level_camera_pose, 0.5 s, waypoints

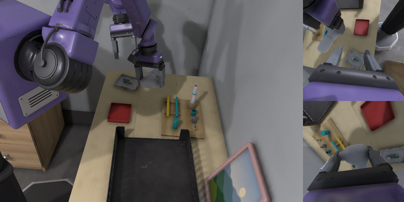R 42 623 818, 16 98 -15, -89 20 41, 82. L -63 580 929, 17 82 -55, -97 23 5, 66. Base. Camera 1517, 5 66 75, 100 -7 0
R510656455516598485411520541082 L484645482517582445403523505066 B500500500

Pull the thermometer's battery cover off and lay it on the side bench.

R495655444522596482402521493072 L491656471519576438402522497066
